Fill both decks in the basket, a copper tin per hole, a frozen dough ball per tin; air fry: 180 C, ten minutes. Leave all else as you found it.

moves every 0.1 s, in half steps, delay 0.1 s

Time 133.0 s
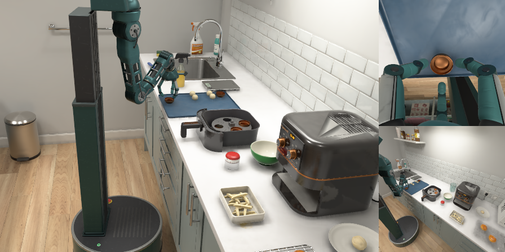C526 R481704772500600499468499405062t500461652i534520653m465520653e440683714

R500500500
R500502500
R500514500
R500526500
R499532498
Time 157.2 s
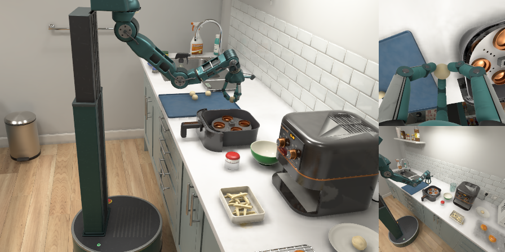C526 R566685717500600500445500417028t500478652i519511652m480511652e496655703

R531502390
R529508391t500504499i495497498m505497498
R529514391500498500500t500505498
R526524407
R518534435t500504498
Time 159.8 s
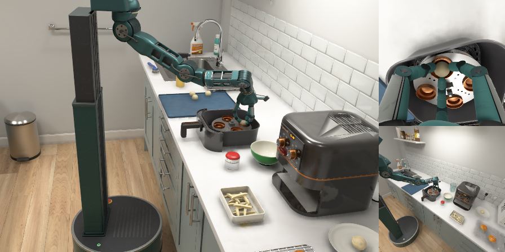C526 R577697679500600500446500416033t500476650i521512651m478512651e504639683

Rt500496501i502501500m498501500
Rm498501500
R497488505t500497501m498501500
R492466513t500497501
R481454536500498500500m500500501
R464458567i501501501m500500501
R448472591500498500500m499500501
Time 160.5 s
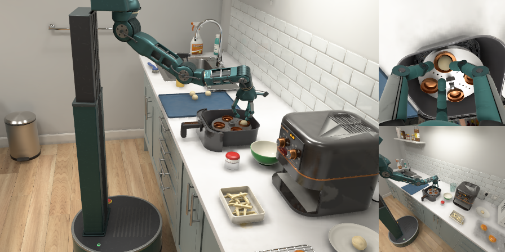C526 R575691682500600500446500416037t500472652i523513651m476514651e502643685

R443482601
R445488601
R445492601501498502500
R445494599
R445496599501498502500
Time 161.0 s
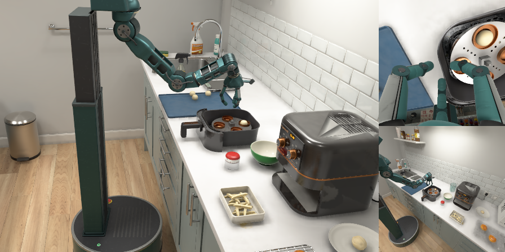C526 R559685711500600500448500415039t500472652i524514652m476514652e491660702

R445496601
R445498601500498500500
R445500601
R445502599501498502500
R445504599503498501500
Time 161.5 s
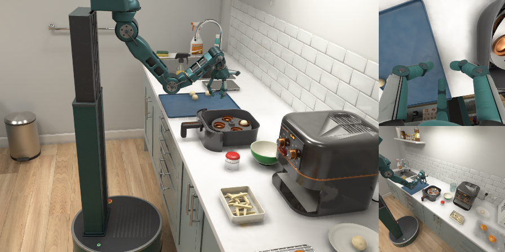C526 R545685737500600499449500414039t500472652i524514652m476514652e482667715

R445506599502498499500
R445508599500498500500
R445512601
R447518598501498502500
R446524596
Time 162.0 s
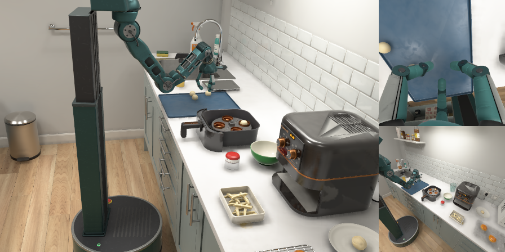C526 R530687764500600499450500413039t500472652i524514652m476514652e474670727

R449536593502498499500
R453552586
R464560567500498500500
R477560539500498500500
R489546518
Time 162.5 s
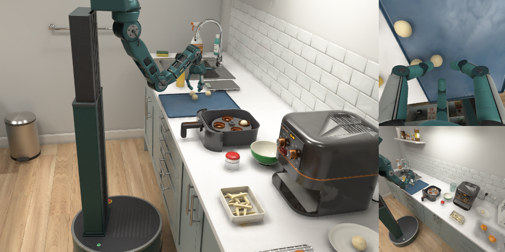C526 R518699786500600499452499412039t500472652i524514652m476514652e465673733

R497522505
hold
hold
R504512499
R506526498
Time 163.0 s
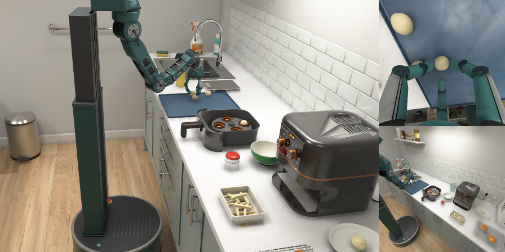C526 R518704787500600500452500412039t500472652i524514652m476514652e464673732

R503534497
R501530497
R502518499
hold
hold
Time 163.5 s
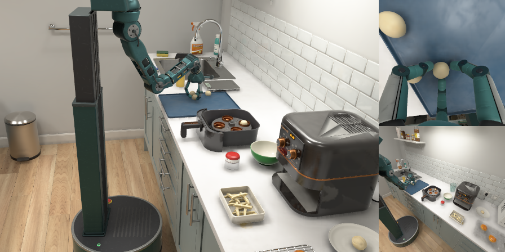C526 R519711786500600500452500412039t500472652i524514652m476514652e462674731

hold
Rt500503500i496498500m504498500
hold
Rt500504501
Rt500501500i498499499
Rt500504498i494496497m506496497
